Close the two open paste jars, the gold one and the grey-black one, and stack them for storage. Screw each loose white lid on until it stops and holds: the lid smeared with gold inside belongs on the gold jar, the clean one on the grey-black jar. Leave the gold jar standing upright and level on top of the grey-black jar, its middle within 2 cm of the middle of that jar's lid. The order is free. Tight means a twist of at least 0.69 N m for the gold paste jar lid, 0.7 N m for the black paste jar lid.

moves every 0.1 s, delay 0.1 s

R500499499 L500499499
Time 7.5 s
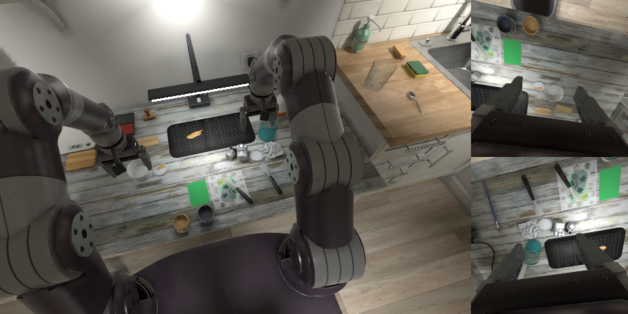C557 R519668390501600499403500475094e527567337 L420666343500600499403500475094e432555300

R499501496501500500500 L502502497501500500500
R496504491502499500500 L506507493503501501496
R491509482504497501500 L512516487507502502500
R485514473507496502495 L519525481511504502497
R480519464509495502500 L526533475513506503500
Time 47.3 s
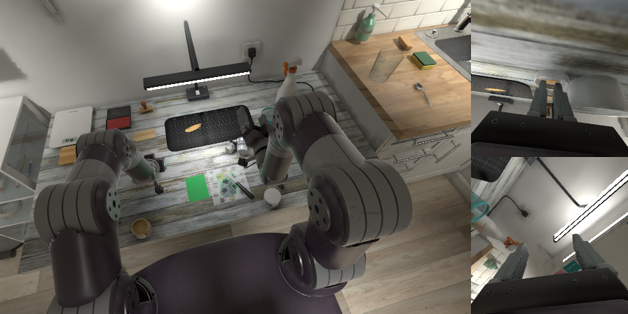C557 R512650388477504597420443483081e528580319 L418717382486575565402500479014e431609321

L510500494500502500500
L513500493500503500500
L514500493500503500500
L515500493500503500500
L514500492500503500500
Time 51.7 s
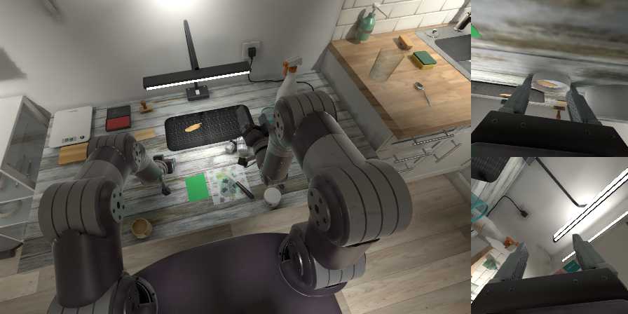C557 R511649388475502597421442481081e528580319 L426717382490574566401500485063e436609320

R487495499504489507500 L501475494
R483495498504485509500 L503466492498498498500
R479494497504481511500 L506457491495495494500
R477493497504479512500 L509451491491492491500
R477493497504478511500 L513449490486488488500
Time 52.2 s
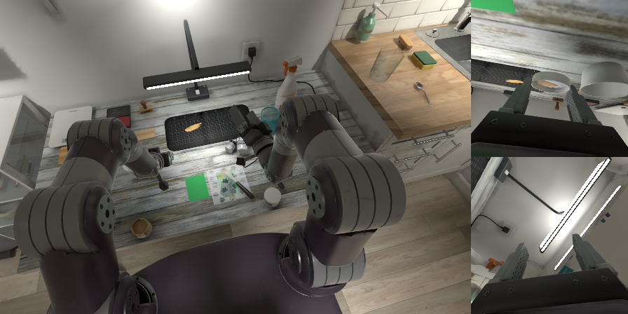C557 R501646388450489586442431457081e532586323 L428697378491579560403506478063e437588315

R479493496504479510500 L515452491485486487500
R483494496502482508500 L514459493487487488500
R485495497501485505500 L513464495488488488500
R485496497502485505500 L515464497490488487500
R481494496502482506500 L520459500493486482500
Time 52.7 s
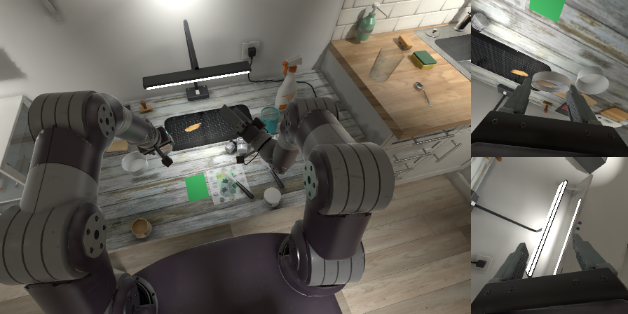C557 R491644387427477565469427439081e535592328 L436675375499592540414520452063e441568308

R479494495502479506500 L525455505495485477500
R478494495501478505500 L528455510498486474500
R478494495501477503500 L529457513500488471500
R478494495501477502500 L529457515500489469500
R480495494501479501500 L528457515499490469500
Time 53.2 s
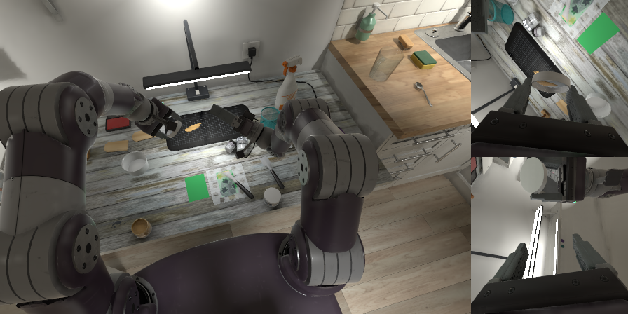C557 R479641385410469530503427432081e534599335 L450652380532586539447551432063e439561302

R482495495501481500500 L525462512497492473500
R486496496501485500500 L520468509497495478500
R491497496501490500500 L514478506497497484500
R494498497500494500500 L508486503498499490500
L504493501
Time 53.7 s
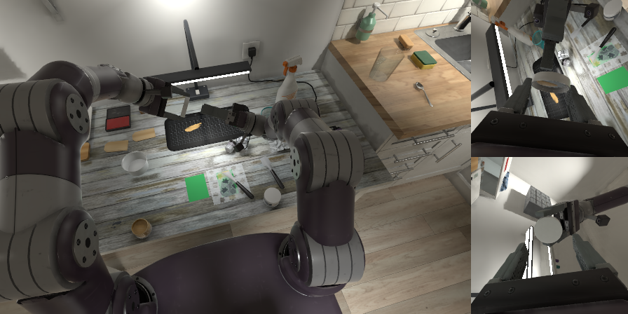C557 R473640383406468507520427434081e532603339 L460638385557572539474561425063e437561303

hold
hold
R495497498500500500497
R489495498500500500493
R483493499
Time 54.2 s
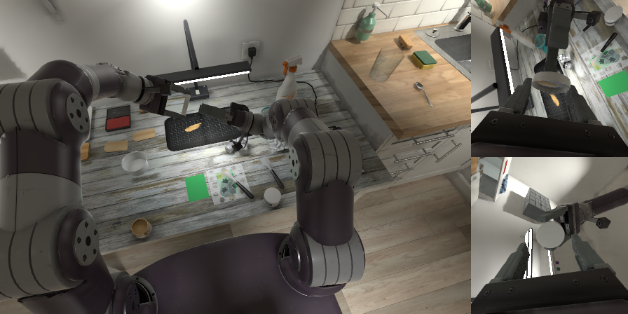C557 R470639383405468506520427434074e530602339 L460638385557572539474561425063e437561303

R480491499
R482492499
R486494499
R491496500
R495497500
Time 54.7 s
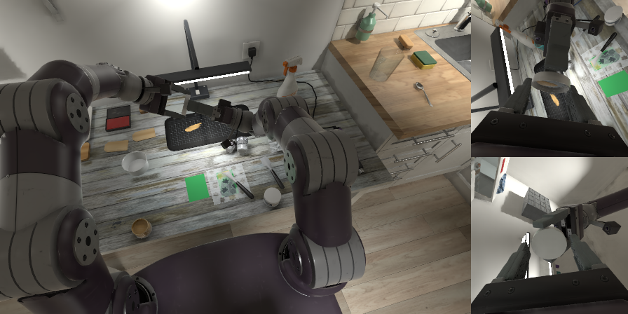C557 R462636383405468506520427434074e525600338 L460638385557572539474561425063e437561303

R498499499
hold
hold
R500499499501500500460
R500499499501500500460
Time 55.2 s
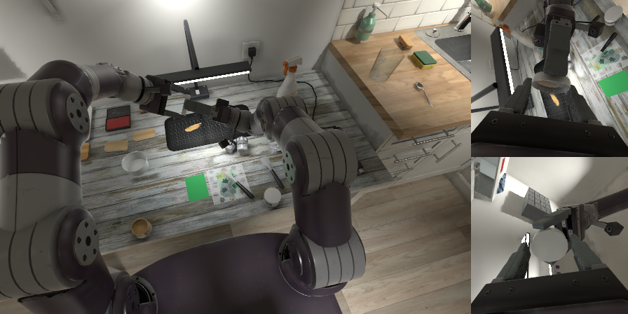C557 R461636383405468506520428434065e525600338 L460638385557572539474561425063e437561303

R500499498500500500460
R500499499500500500490
R500499499500500500490
R500499499500500500490
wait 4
L500499499500500500517
hold
hold
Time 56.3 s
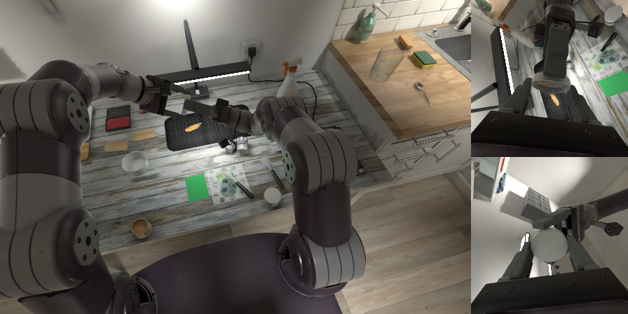C557 R461636383405468506520428434062e525600338 L460638386557572539474561425080e437561303

hold
R503500498 L499497498
R506501498 L497495496
R512502498501502499500 L492492492500500502500
R517504498503507498500 L485490487501500506500
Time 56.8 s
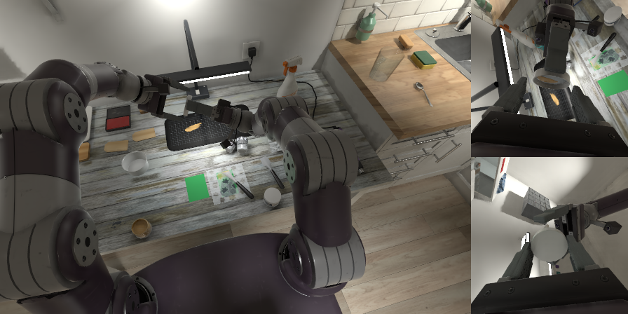C557 R464637383405469507519428433062e526600338 L458636384556573539474561425080e436560302

R520504498507514497500 L479494481501501513500
R521504497512523494500 L474501474501503522500
R520503497515529488500 L469509468500505530500
R519503498516532482500 L466515464498507536500
R518504498517532476500 L465521464498508536500
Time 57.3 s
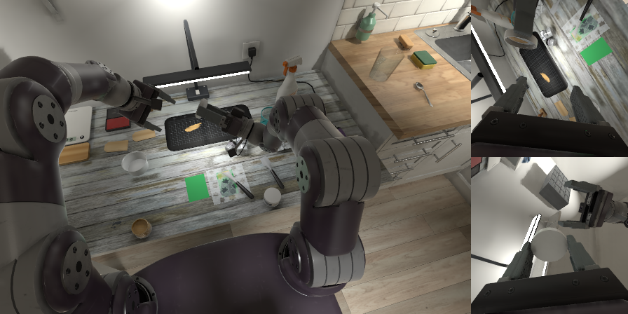C557 R475639382412480542474446420062e530589328 L443639370523590537445543429080e439550290

R519505498516531470500 L465526468501509531500
R519505497514529464500 L466533471507508525500
R519505496512526459500 L466539474514507519500
R518508494510521455500e489463470 L466543475518506516500e490515502
R515511492506514452500 L465544475520505516500e485524513
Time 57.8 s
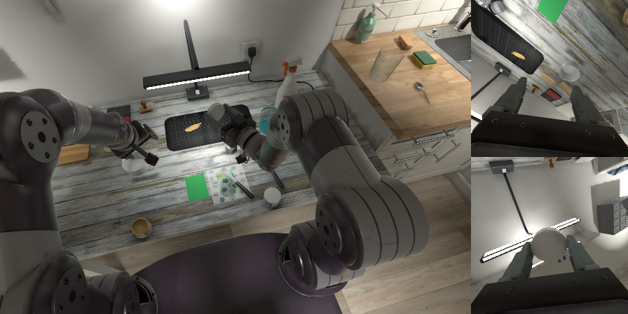C557 R485643381441515579421508440062e527571311 L425658356490585552422525443080e439552286

R508517489503504451500e485469489 L462544474521503517500e489516509
R498525484499493451500e485477494 L464544474520501519500e477552522
R489531480497483452500e487484497 L464545474519500522500e472566528
R484535477495474454500 L465544472518498523500
R481537475493467456500 L471540470517499522500
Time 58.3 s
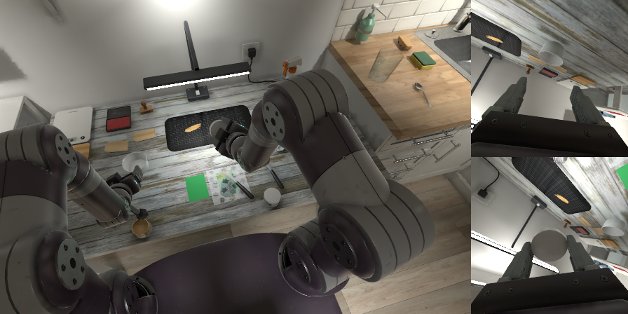C557 R484658372460559570470564429062e520560307 L406682343467554577413514453080e425582297

R481538473492462458500 L481535466517502519500
R482537472492459461500 L495529462517508514500
R482536472492457464500 L510524459517516508500
R480532471493457470500 L521518458517521505500
R477528468493458476500 L526514457517524504500e450554419
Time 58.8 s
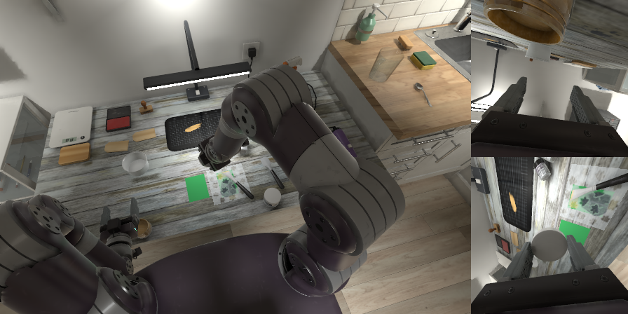C557 R474679357475591533568541439062e509565312 L405698324477520595403506475080e403620277

R473524465495459481500 L528514459515525504500
R466521462497460486500 L525517465512522504500
R463518459498461490500 L520520475508516504500
R462517458498462491500 L513522486504510503500
R461516459499462492500 L507519495501505502500
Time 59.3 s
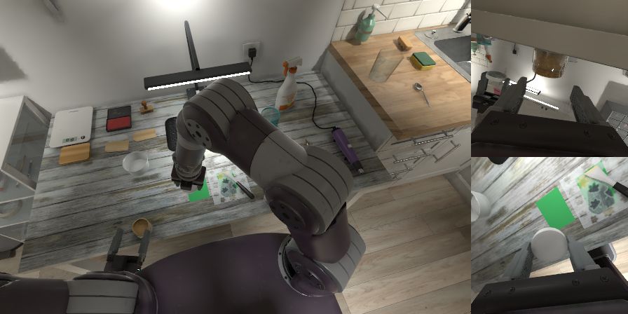C557 R456690338486598512599513504062e490572311 L416707309509500600400501509080e395641250

R460516459499462493500 L504514499
R461516459498463493500 L502508500500501500500
R462516459498463494500
R464515461498465494500
R468513466498469495500
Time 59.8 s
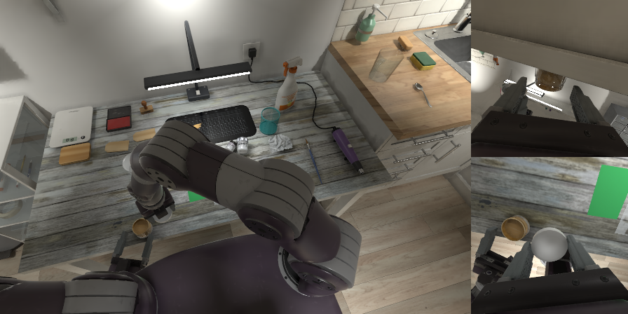C557 R436699317497600503574500568062e474584300 L417712309511499599401500511080e397645250

R474510473498475497500
R482507481498483498500
R490504489499491499500
hold
R500499499
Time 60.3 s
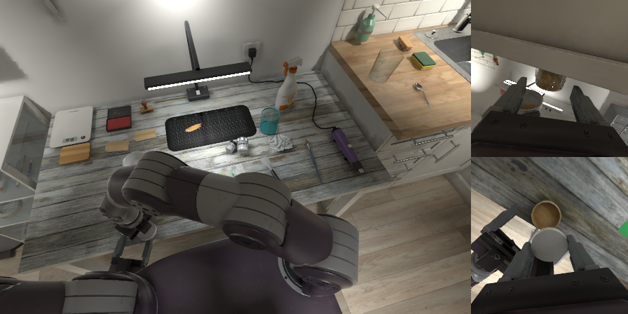C557 R427703308501600500552499586062e469591295 L417712309511500599401500511080e397645250

R501499500500500501500
hold
hold
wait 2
R502499500
hold
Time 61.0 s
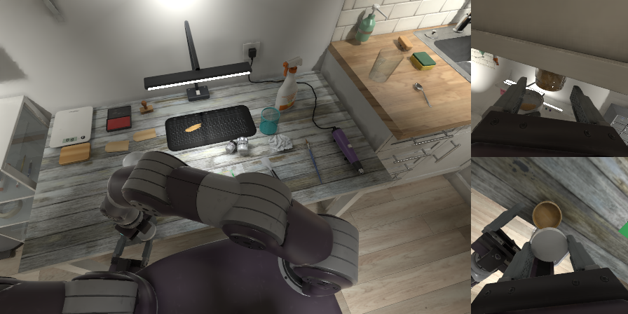C557 R427703308500600500552499586062e469591295 L417712309511500599401500511080e397645250

hold
hold
R498500502 L501501502
R495501504500499500500 L501504504500500500497
R491504507500498500500 L501507508
R488506510500498500500 L502508510500500500497
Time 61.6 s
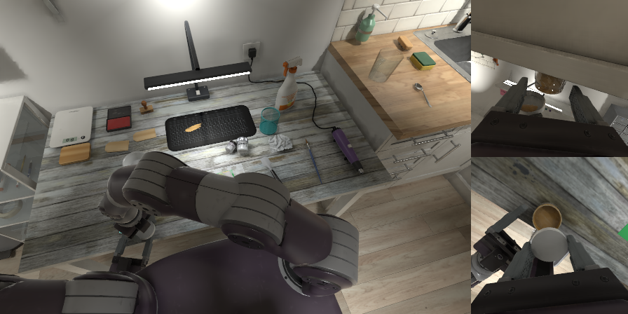C557 R425704310501600500550499586062e468594296 L417714311511499599401500511077e397647253

R486507511500498500500 L502507511
R487507509500498501500 L502506510
R491507506 L502504508
R495506503 L502502506
R499504501 L501501505
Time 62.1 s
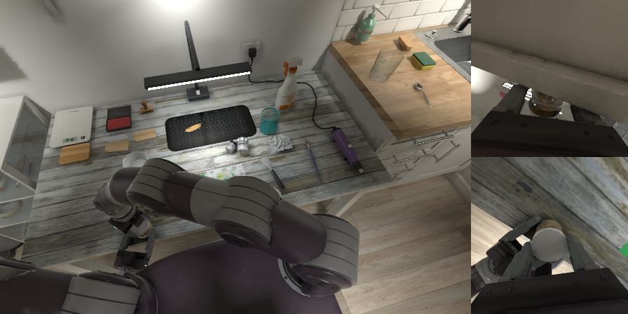C557 R419708314501600500548500588062e466602298 L418717316511499599401500511074e399650259

R501502500 L501500503
hold
hold
L501499500500500501460
L501499500500500501460
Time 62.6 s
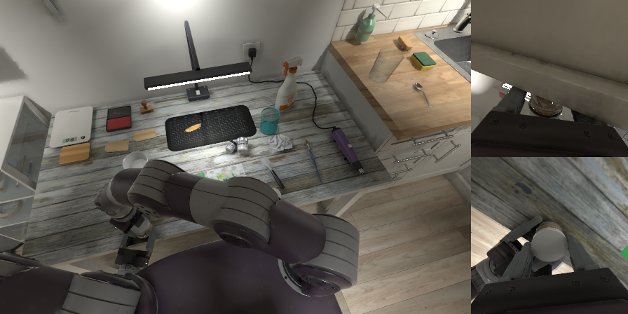C557 R419709314500600500548500588062e466603299 L418717317511500599401500511065e399650261

L501499499500500500460
L501499499500500500490
L501499500500500500490
R501501499 L501499500500500500490
R501503500
R501504500
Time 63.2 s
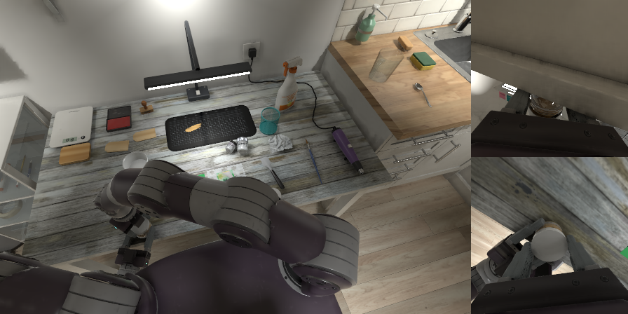C557 R419710314500600500548500588062e466604298 L418717317511500599401500511059e399650261

R501504499
R501504499
R500503500
R501501500
R501501500500499500500
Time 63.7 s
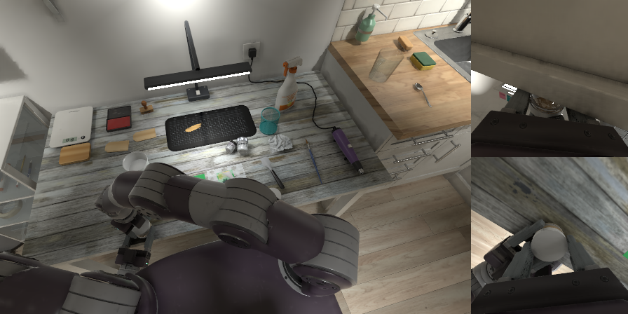C557 R418712314501600500548499588062e465605299 L418717317511500599401500511059e399650261

hold
hold
R502501500500512501500
R502501500500525501500
R502501499500537500500 L501499499500499500500
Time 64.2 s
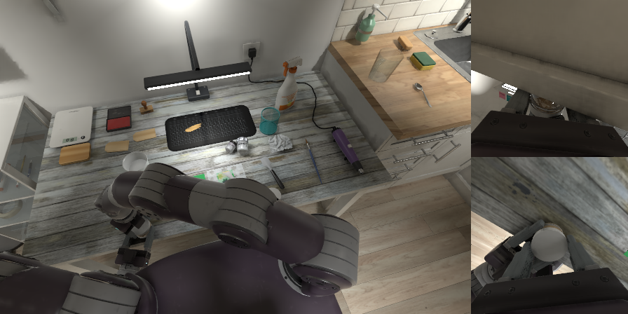C557 R418712314500600500558499581062e465605299 L418717317511500599401500511059e399650261

R502501499500546500500
R502502499499552500500 L501499499500498500500
R502502499499554500500 L501499500499497500500
R502502499500555500500 L500499500500497500500
R502502499500555500500 L500500500500496499500
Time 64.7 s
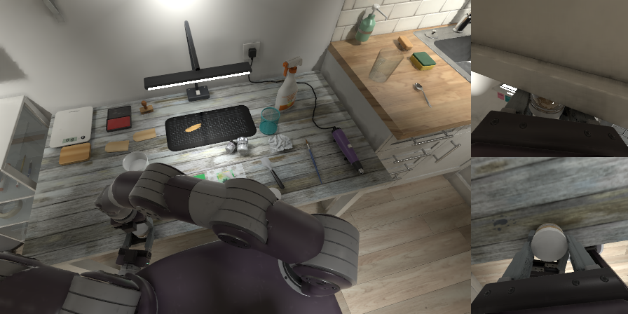C557 R418712314501600499600499505062e465606299 L418717317508500600400499508059e400650261

R502502499500555501500 L500500500499495499500
R502502499500555501500 L500500500499495500500
R502502499500555501500 L500500500499495499500
R502502499500555500500 L500500500499495499500
R502502499500555500500 L500500501499495499500
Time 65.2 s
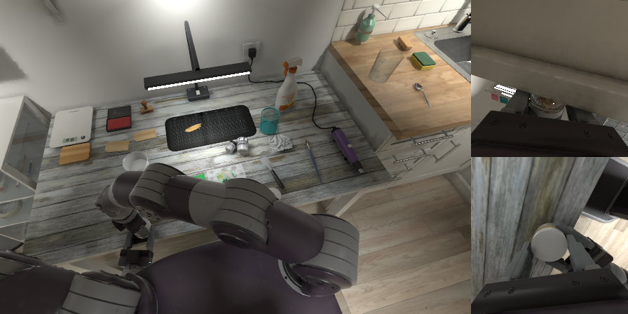C557 R418712314501600499555499417062e465606299 L418717316499499600400499499059e402651262

R502501499500556501500 L500499501499495500500
R502501499500555501500 L500499501499494500500
R502502499500555500500 L500499501500494500500
R501502499499555500500 L500499501500495500500
R501502499499555500500 L500499501499495500500
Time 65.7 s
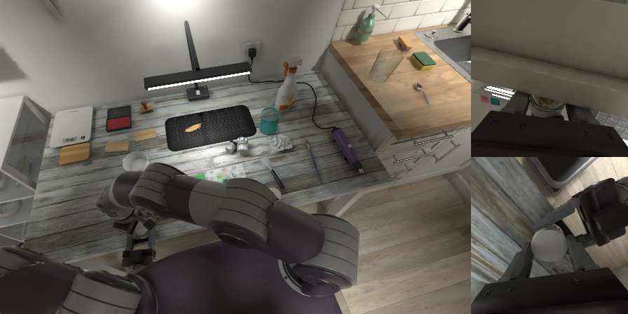C557 R418712314500600500456500410062e465606299 L417717316489499599401500489059e404652264

R502501499499555500500 L501499501500495500500
R502501499500555500500 L501499501500495501500
R501501499500555500500 L501499500500496501500
R501501499499555500500 L501499500500496501500
R501501499499555500500 L501499500500496501500
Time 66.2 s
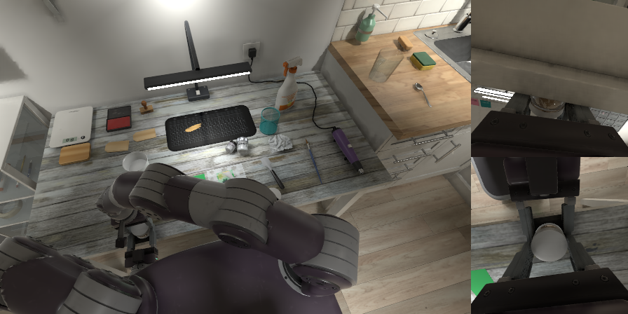C557 R418712314499600500400499491062e465606298 L417717316481500598402501481059e407653268

R502501499499555500500 L502499501500497501500
R502501499499555500500 L502499501500498501500
R501501499499555500500 L502499500501498501500
R501501499499555500500 L502499500501498501500
R501501500499554500500
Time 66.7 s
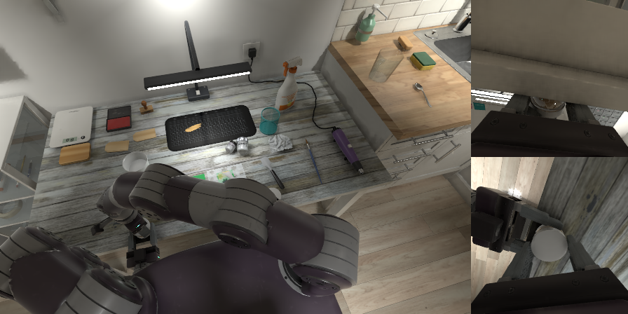C557 R418713314500600501441499581062e465606298 L417717316475500597403501475059e410654272

R501501500499547500500
R501501500499537500500
R501501499499529500500
R501501499499522500500 L501499499
R501501499499514501500
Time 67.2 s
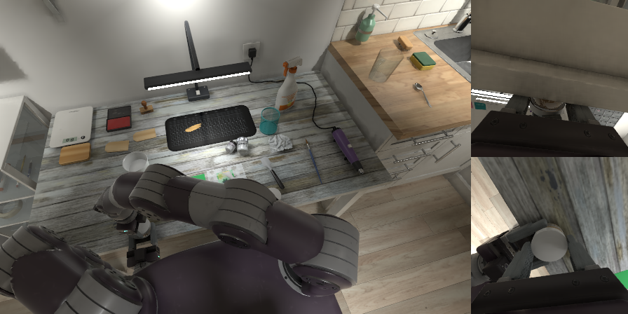C557 R418713315501600501505499600062e465606298 L417717317477500597403501477059e409653272

hold
R500501498
R500501498499505500500
hold
hold
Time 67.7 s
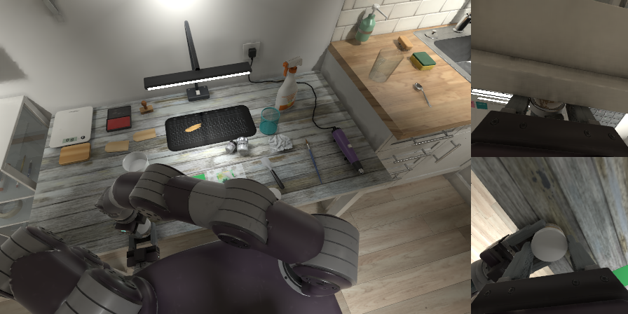C557 R419713315501600501511498599062e465606298 L417717317478500598402501478059e409653271

L501499500500500500500
hold
hold
hold
L501499499500498500513
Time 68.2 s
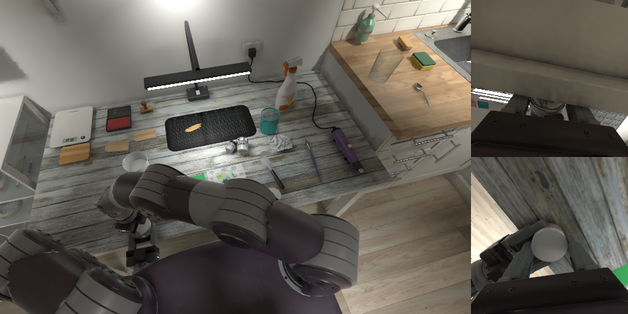C557 R419713315501600501512498599062e465606298 L417717317479500598402501479059e408653270

hold
hold
L500499497
L500498494500499501500
R501497499 L501498490500503501500
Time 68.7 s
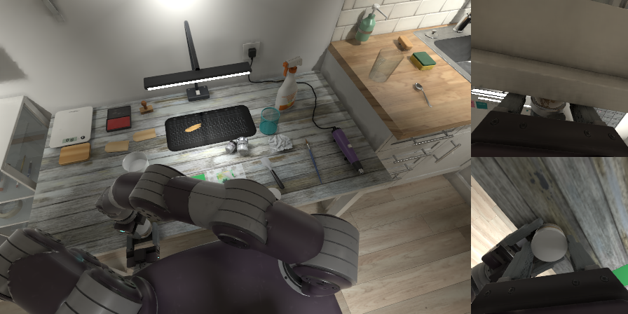C557 R418713314501600501515499599062e465606298 L417717316478500597403500478072e408653269

R501492499 L502497488500508500500
R501481499 L501495487500509500500
R503473499 L502495486500509501500
R509471502 L502495489500508501500
R516475504500501500500 L502496492500506500500
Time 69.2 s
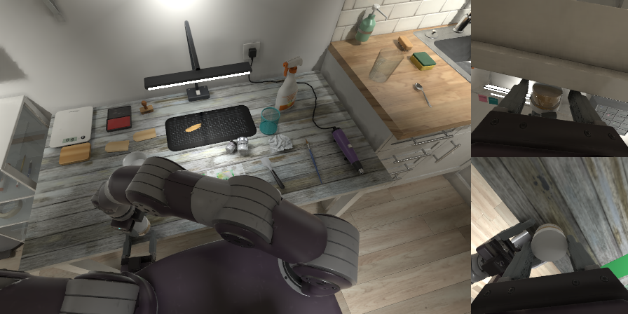C557 R420703315500600501515499599062e467597299 L418715310491500600400500491072e402650251

R527483506500503500500 L501496494500504500500
R537491509500504499500 L500495495500503500500
R543496511500505499500 L500490496500503500500
R546499512500505499500 L500486496
R548500511500506499500 L500482499499500500500
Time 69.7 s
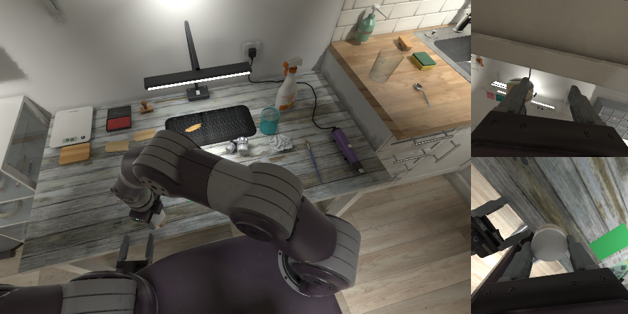C557 R439698320500600501522499598062e475584303 L418711307497500600400500497072e399646246

R548500511500507499500 L499479503498498499500
R547500512500507499500 L495479510496496497500
R547500512500508500500 L491481517493493496500
R546500512500509500500 L489484524490491496500
R548500512500509499500 L488487527489490496500
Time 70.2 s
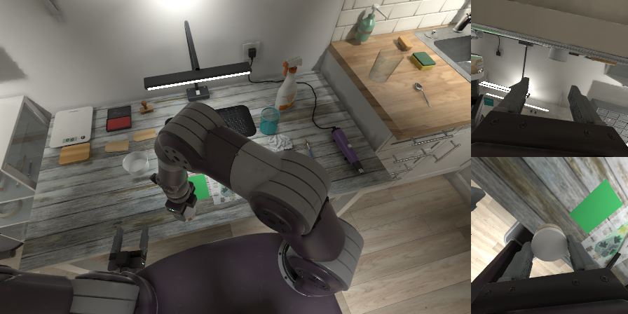C557 R464699326499600500536500593062e486577310 L414701314487513598401505487072e396630261

R548500511500510499500 L488487528488489496500
R547500510500511499500 L487486528487488496500
R546499511501512499500 L487486528486488498500
R547499512501513499500 L487486528486488499500
R548500511500515500500 L488487525488489499500
